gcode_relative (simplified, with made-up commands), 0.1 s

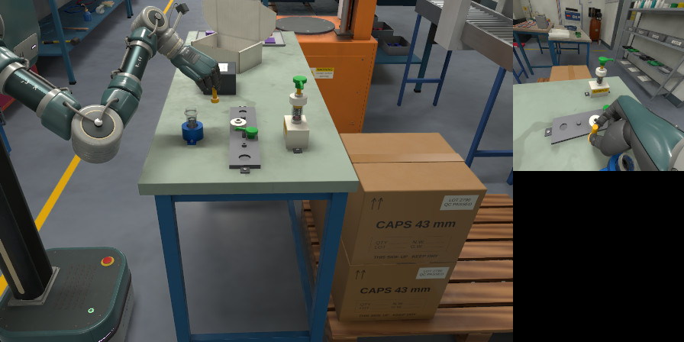R 563 42 126, 27 39 -88, 82 -57 0, 1, tips 15 34 124, 16 55 126, 7 44 65, -10 41 57, -21 40 52. Base. Camera 619 -1001 554, 5 83 -56, 100 -5 2

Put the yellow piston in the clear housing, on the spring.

G91 G1 X-13.9 Y-11.9 Z4.7
